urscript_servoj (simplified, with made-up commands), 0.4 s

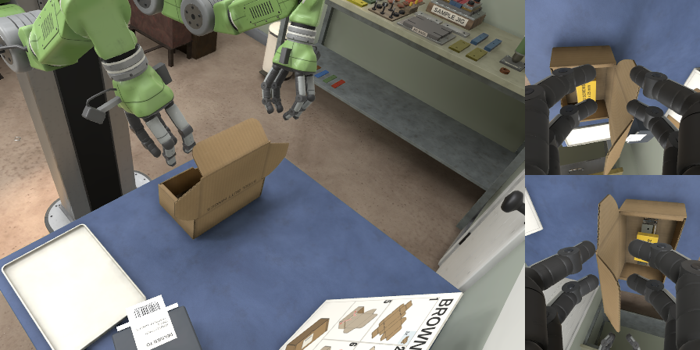R joints -3 -11 96 45 71 -144 -113, 550 -118 249, 30 24 -92, -95 2 -31, 29, tips 18 -23 147, 18 22 146, -18 22 146, -18 -22 147. L joints 9 -5 86 44 83 -149 -116, 557 185 208, 22 -30 -93, 98 4 21, 30, tips 18 23 147, 18 -23 147, -18 -23 146, -18 23 147. Torso joints 719. Base. Camera 954 -403 700, -41 58 -71, 71 69 16
right: servoj([-0.0553, -0.1897, 1.6746, 0.7933, 1.2361, -2.5211, -1.9772])
right: rq_move(196)
right: set_thumb([0.018, -0.023, 0.147])
right: set_index([0.018, 0.022, 0.146])
right: set_middle([-0.018, 0.022, 0.146])
right: set_ring([-0.018, -0.022, 0.147])
left: servoj([0.1524, -0.0920, 1.5011, 0.7746, 1.4418, -2.6069, -2.0291])
left: rq_move(195)
left: set_thumb([0.018, 0.023, 0.147])
left: set_index([0.018, -0.023, 0.147])
left: set_middle([-0.018, -0.023, 0.146])
left: set_ring([-0.018, 0.023, 0.147])
set_torso([0.719])
set_base([0.000, 0.000, 0.0000])

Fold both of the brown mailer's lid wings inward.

right: servoj([0.0754, 0.0870, 1.4386, 0.5807, 1.3537, -2.4363, -2.1171])
right: rq_move(195)
right: set_index([0.018, 0.023, 0.146])
right: set_ring([-0.018, -0.023, 0.147])
left: servoj([0.0981, 0.2835, 1.2321, 0.5752, 1.4821, -2.5884, -2.2040])
left: rq_move(194)
left: set_thumb([0.018, 0.023, 0.146])
left: set_index([0.018, -0.023, 0.146])
